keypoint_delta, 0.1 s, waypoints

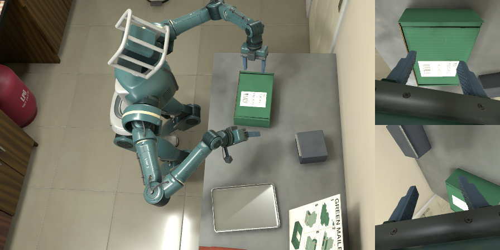R 67 1613 729, 73 61 31, -67 74 9, 70. L 106 1619 1065, -1 95 -31, 93 -11 -36, 70. Base. Camera 2591, -11 89 44, 99 12 0

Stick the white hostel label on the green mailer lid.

R500498499499499499500500499 L513490547498498492502501501 B500500500
